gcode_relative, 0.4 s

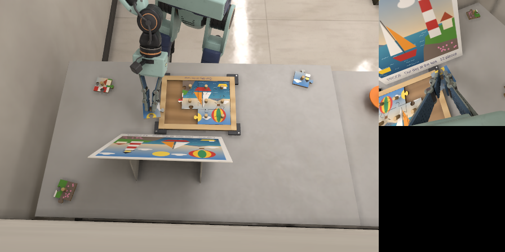R 481 56 91, 54 12 -83, 24 -97 1, 10. Base. Camera 775 331 895, -32 -15 -94, -39 92 -1

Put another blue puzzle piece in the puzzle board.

G91 G1 X-13.0 Y38.5 Z-1.0 A-0.5 B0.3 C26.6 S0.3
